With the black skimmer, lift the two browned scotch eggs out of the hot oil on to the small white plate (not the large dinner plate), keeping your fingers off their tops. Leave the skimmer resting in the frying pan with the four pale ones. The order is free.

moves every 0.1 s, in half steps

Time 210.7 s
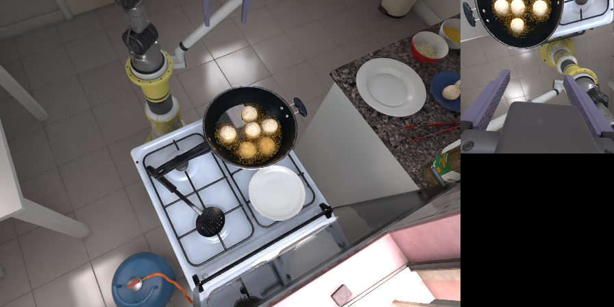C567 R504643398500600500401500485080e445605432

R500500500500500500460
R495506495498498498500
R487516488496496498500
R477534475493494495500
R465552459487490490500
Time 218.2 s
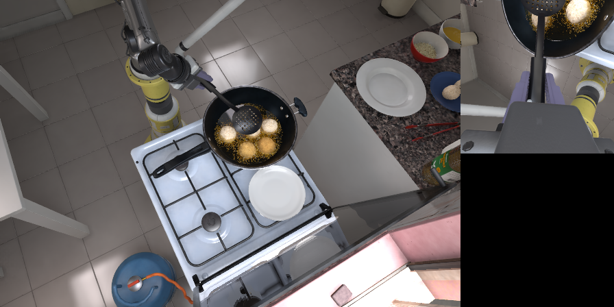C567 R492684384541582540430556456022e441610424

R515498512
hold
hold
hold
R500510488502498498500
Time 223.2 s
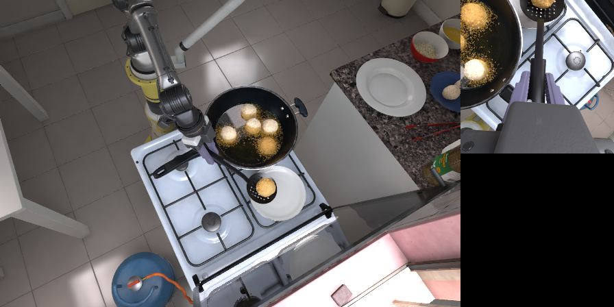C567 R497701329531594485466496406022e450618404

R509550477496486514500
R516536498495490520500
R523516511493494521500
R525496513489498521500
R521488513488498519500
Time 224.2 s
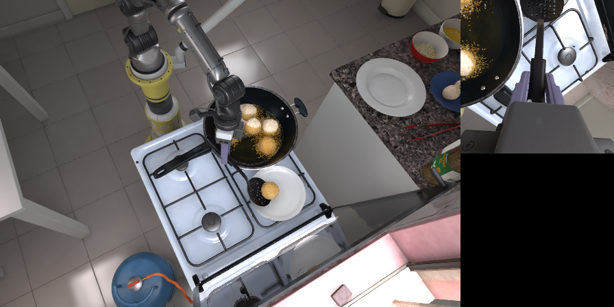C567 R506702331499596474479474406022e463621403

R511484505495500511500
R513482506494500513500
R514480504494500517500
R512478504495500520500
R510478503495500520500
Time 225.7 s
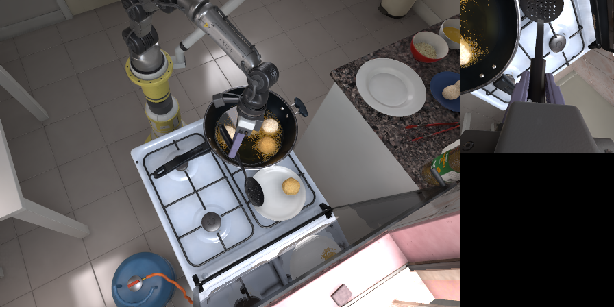C567 R510694332477592467486464408022e472624402

hold
R500476500504504501500
R502452498506508499500
R502426498511514495500
R502408502513518496500
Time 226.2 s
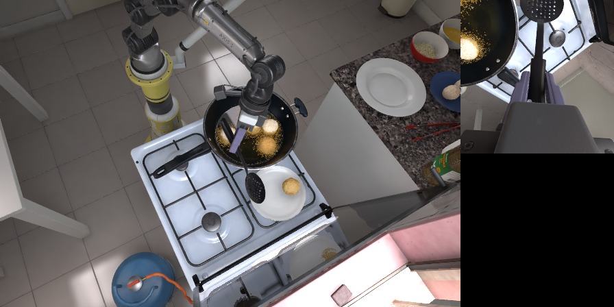C567 R510682332477594475478470407022e473624400

R501410522515518494500
R498428548515520494500
R497454572513520496500
R497480588513518496500
R494500596515518494500
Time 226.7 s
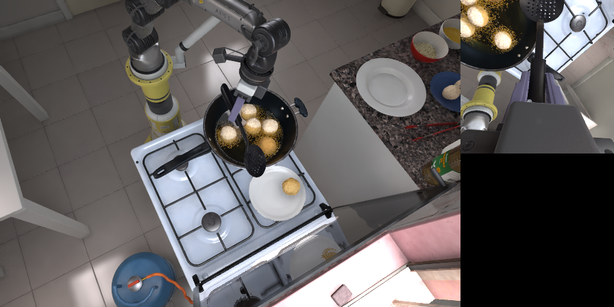C567 R510668349479597491461483410022e472621403

R494508598517520494500
R494510596517522494500
R494512594517522494500
R495514590515520494500
R496518582515518494500
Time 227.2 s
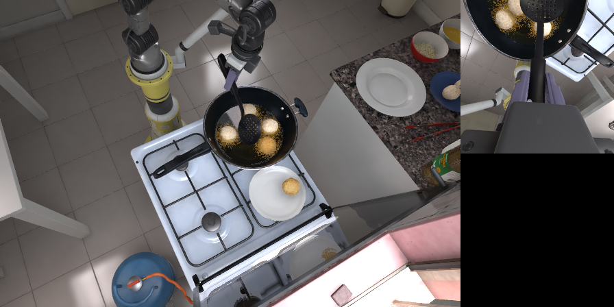C567 R508672375484598509443499418022e463614415

R501530553512512498500
R508542517508506501500
R519544494505502505500
R524540483505502505500
R525536479503500504500
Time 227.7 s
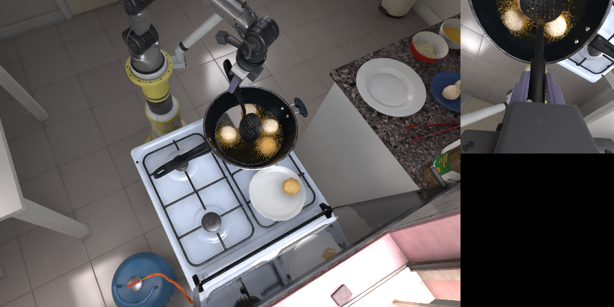C567 R512683377483597517439503421022e466616413

R523532479
R522528483498500498500
R520526482497500496500
R520524484495500495500
R520524488493500493500
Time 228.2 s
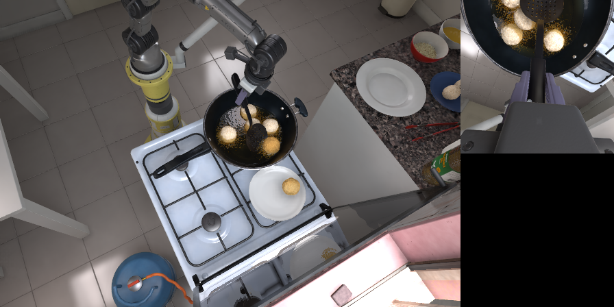C567 R518690373484598515439502421022e471620409

R514522498490500487500
R507520509486498482500
R496518514484498480500
R488520515483500478500
R484518514483500478500
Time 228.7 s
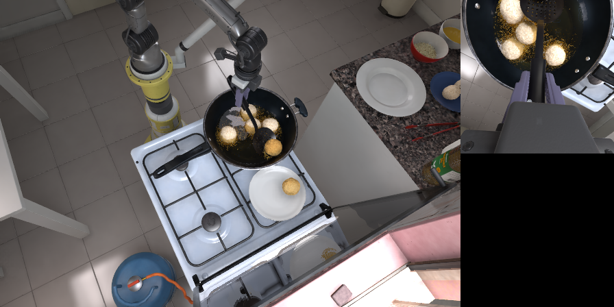C567 R517696376501600501440502420022e462616417

R482518514483500478500
R482522512481500477500
R484524512479500475500
R484526514479500473500
R484526512479500473500
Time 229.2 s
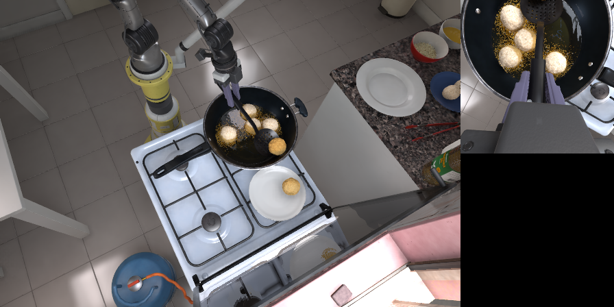C567 R512703379524596483440501420022e447612429

R487526510479500473500
R491520509479500473500
R495502505481500477500
R498482502484500482500
R500470500490500487500
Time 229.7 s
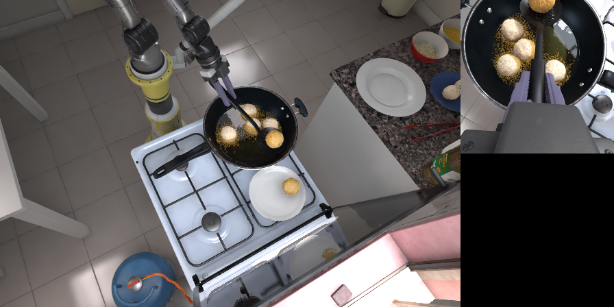C567 R510705381542585468441499420022e435614438

R500470500
R500480500
hold
hold
hold
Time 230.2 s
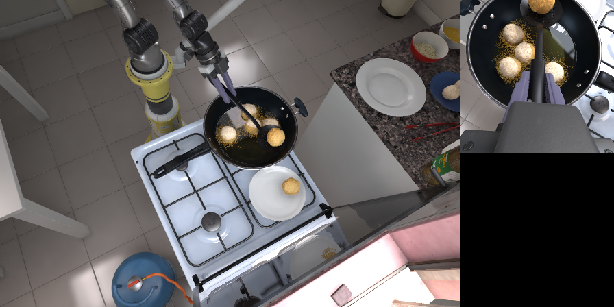C567 R510701381543585468440499420022e433613440

R496490483498496500500
R488480464498492500500
R478470439500488502500
R470466418499484504500
R468468405498480504500
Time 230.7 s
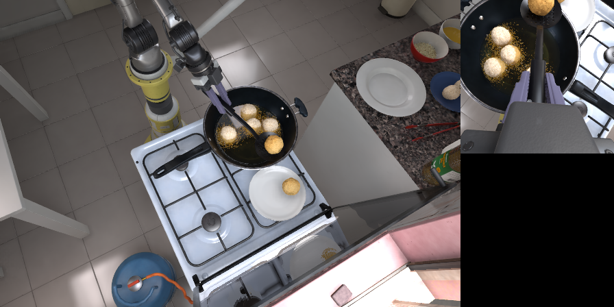C567 R505695366543586474450499413022e436613437

R466476401497480506500
R469482399499480506500
R471488397499480506500
R473492396498480504500
R473500398498480504500
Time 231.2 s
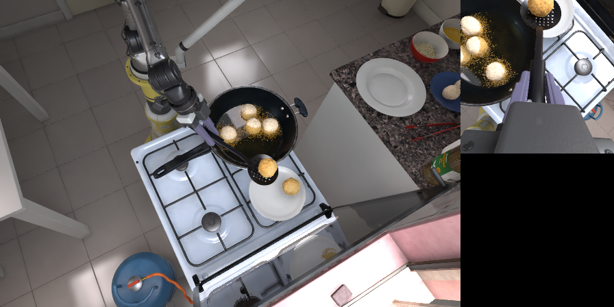C567 R497692338542589483468497405022e444615417

R476516402499480504500
R479534409499480506500
R488550424499480508500
R495556445497482508500
R508544471494486513500
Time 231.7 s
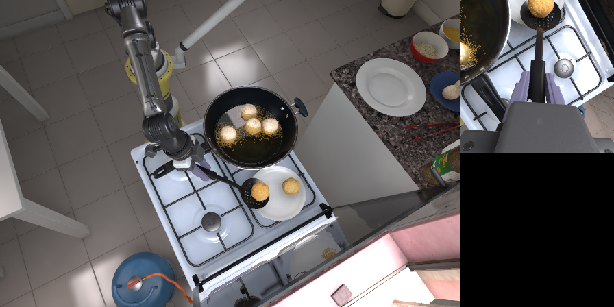C567 R493703318537592491487495401022e449625392

R517526490493492521500
R524508503491498523500
R525494509492498519500
R521486511493498519500
R519484508494500517500
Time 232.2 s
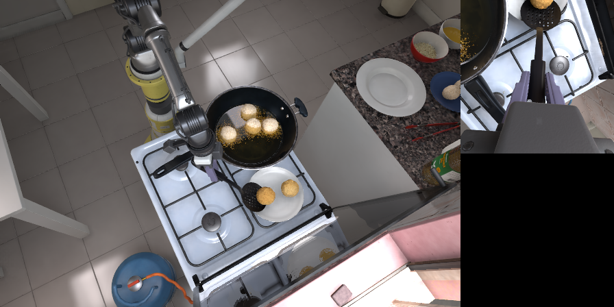C567 R499703319518597484492485401022e456625393

R515484508494500517500
R513484506496498516500
R511484505496498516500
R511482505496500516500
R514480504496500518500
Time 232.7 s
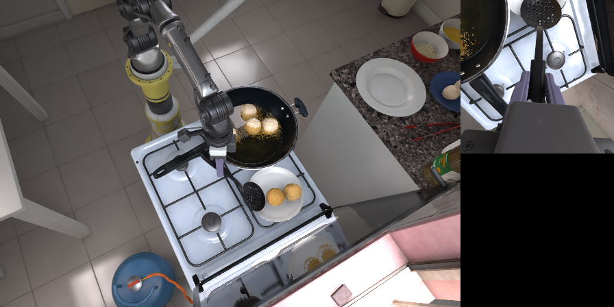C567 R502698321504598480495480402022e461625395

R516478504494500517500
R514476504493500519500
R512472502495500520500
R508476501498500516500
R504484501499500510500
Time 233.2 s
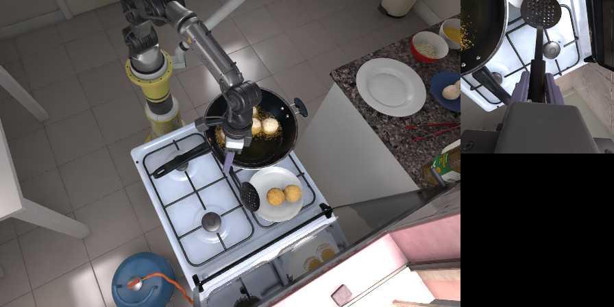C567 R505692321487596476499475403022e469627394

R502492500
R500496500498500502500
hold
R500500500500500500500
R500498502
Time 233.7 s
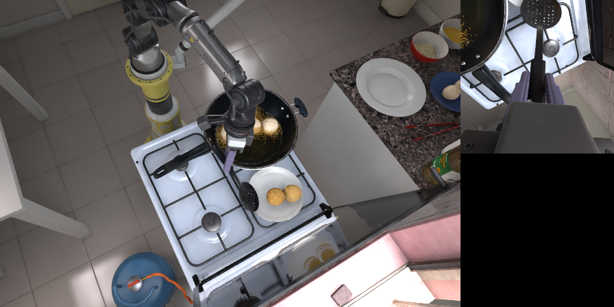C567 R506691321486596475499475403022e469627394

R497490508501504496500
R492478515499508490500
R486462528498516482500
R483450542499522476500
R485450557497524473500
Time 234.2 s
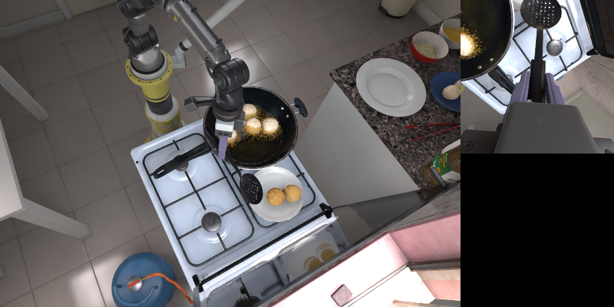C567 R502682329497597475482475405022e462620401

R489462567497524473500
R494484582499522474500
R498508595499522474500
R503524601497522473500
R505534601499522474500
